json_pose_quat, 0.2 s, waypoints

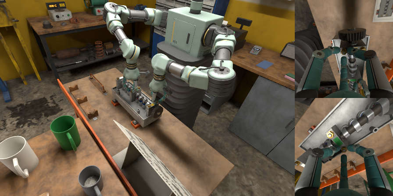R 445 -32 183, 0 0 -100, 93 37 0, 24, tips 0 -20 147, 17 9 147, -17 10 147. L 392 133 182, -1 0 -100, 91 41 -1, 23, tips 0 19 147, 17 -10 147, -17 -10 147. Base. Camera 885 609 780, -50 -57 -65, -77 63 5
{"right": {"position": [0.445, -0.032, 0.183], "rotation": [0.001, -0.559, -0.829, 0.000], "gripper": 0.024, "thumb": [0.000, -0.020, 0.147], "index": [0.017, 0.009, 0.147], "middle": [-0.017, 0.010, 0.147]}, "left": {"position": [0.392, 0.133, 0.182], "rotation": [0.002, -0.545, -0.839, 0.002], "gripper": 0.023, "thumb": [0.000, 0.019, 0.147], "index": [0.017, -0.010, 0.147], "middle": [-0.017, -0.010, 0.147]}, "base": [0.000, 0.000, 0.000]}

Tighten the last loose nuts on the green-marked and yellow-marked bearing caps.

{"right": {"position": [0.444, -0.032, 0.182], "rotation": [0.001, -0.560, -0.829, 0.000], "index": [0.017, 0.010, 0.147], "middle": [-0.018, 0.010, 0.147]}, "left": {"gripper": 0.024, "index": [0.017, -0.009, 0.147]}}
